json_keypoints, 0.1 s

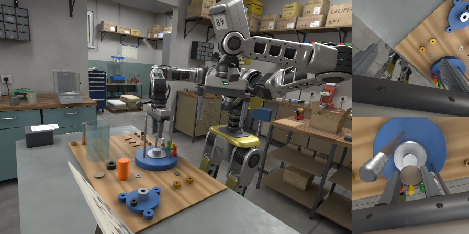R 454 20 991, 0 0 -100, 15 -99 0, 36. L 400 351 1152, 0 0 -100, 71 -71 0, 110. Base. Camera 793 789 1301, -47 -84 -26, -88 46 9
{"right": {"points": [454.2, 19.8, 1111.2, 449.6, 47.2, 991.2, 458.1, -7.7, 991.2]}, "left": {"points": [400.2, 350.9, 1271.8, 446.1, 304.5, 1151.9, 354.2, 396.5, 1151.6]}, "base": [0.0, 0.0, 0.000]}

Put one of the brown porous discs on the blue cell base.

{"right": {"points": [453.0, 21.5, 1073.2, 451.7, 32.1, 953.2, 455.4, 11.7, 953.2]}, "left": {"points": [400.3, 350.9, 1271.7, 446.1, 304.5, 1151.8, 354.3, 396.5, 1151.6]}, "base": [0.0, -0.1, 0.000]}
